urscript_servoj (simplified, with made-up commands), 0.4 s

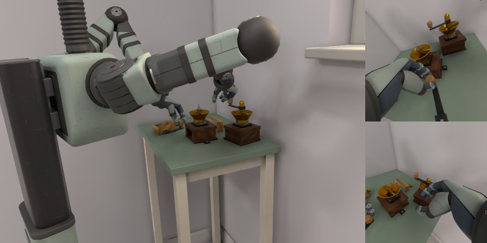R joints 115 50 69 122 36 15 -4, 504 -65 204, 2 65 -76, 100 -3 -1, 25, tips 13 21 104, 20 58 105, 5 58 105, -8 34 55. L joints 132 15 36 137 39 39 41, 438 91 103, 13 -38 -92, -95 -30 -1, 14, tips 13 -25 104, 19 -52 105, 6 -52 105, -8 -35 47. Torso joints 759. Base. Camera -209 -808 429, 57 77 -28, 79 -61 -7
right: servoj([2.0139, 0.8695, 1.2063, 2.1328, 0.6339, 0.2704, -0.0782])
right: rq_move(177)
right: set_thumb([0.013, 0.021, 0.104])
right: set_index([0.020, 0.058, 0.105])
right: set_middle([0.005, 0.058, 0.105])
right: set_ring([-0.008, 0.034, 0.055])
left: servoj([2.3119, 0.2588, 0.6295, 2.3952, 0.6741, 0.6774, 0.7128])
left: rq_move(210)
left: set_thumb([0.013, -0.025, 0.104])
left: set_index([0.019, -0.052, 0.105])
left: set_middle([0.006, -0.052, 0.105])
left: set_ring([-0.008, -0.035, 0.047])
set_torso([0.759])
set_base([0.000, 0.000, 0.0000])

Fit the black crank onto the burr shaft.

right: servoj([2.0131, 0.8695, 1.2057, 2.1329, 0.6333, 0.2712, -0.0789])
right: rq_move(176)
right: set_middle([0.005, 0.057, 0.105])
right: set_ring([-0.008, 0.033, 0.055])
left: servoj([2.3097, 0.4998, 0.6203, 2.3338, 0.3925, 0.5208, 0.0586])
left: rq_move(255)
left: set_thumb([0.015, -0.043, 0.098])
left: set_index([0.018, -0.042, 0.102])
left: set_middle([0.005, -0.044, 0.101])
left: set_ring([-0.008, -0.036, 0.047])
set_base([0.000, 0.000, 0.0001])
